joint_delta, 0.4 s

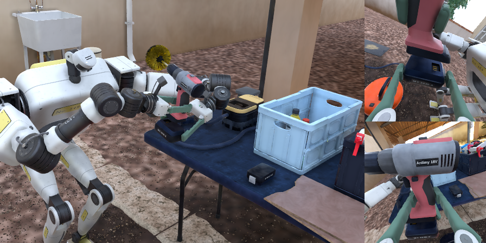R joints 127 7 -45 80 -61 10 -96, 661 175 338, 0 97 -26, 98 -5 -17, 43. L joints 120 57 -57 99 -57 51 -104, 607 186 223, -12 -95 -30, -97 4 25, 115. Torso joints 167. Camera 1586 -753 849, -64 65 -40, 70 72 4

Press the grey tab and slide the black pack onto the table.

R499500501504501499504490 L489505500508508495496479
